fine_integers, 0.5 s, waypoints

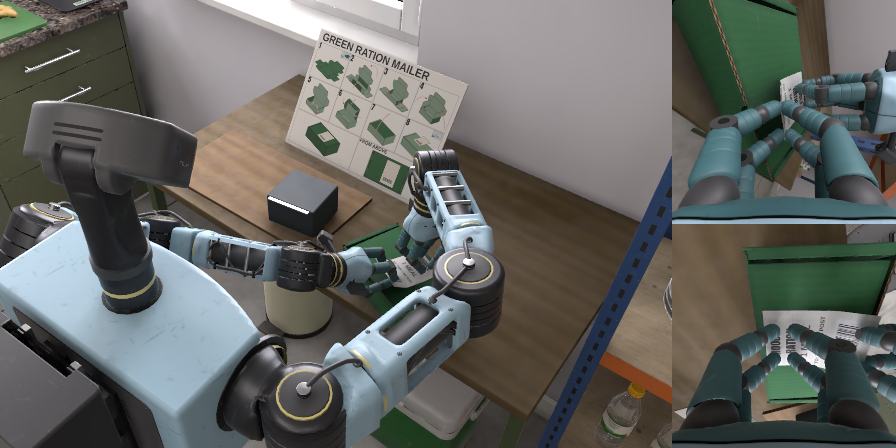R 589 -125 946, 0 0 -100, -90 44 0, 7, tips 18 -11 131, 19 12 131, -19 11 131, -19 -12 131. L 512 -88 953, 79 -32 -53, 41 -39 83, 0, tips 18 3 130, 19 -9 128, -19 -5 130, -19 7 130. Base. Camera -207 -466 1815, 61 42 -68, 57 -82 1
58850,-12462,94603,16660,-26632,-36,702,1843,-1149,13092,1857,1173,13107,-1857,1142,13085,-1857,-1163,13120,51199,-8843,95318,19807,10564,7992,0,1849,310,12986,1857,-936,12808,-1857,-469,13033,-1857,684,12997,0,0,0

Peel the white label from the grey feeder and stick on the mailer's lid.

58778,-12428,93658,16646,-26618,-58,680,1843,-1155,13090,1857,1102,13109,-1857,1153,13081,-1857,-1174,13116,51080,-8851,95371,19839,10557,8013,0,1859,107,12885,1857,-650,12594,-1857,534,12529,-1857,-407,12397,-8,-1,0
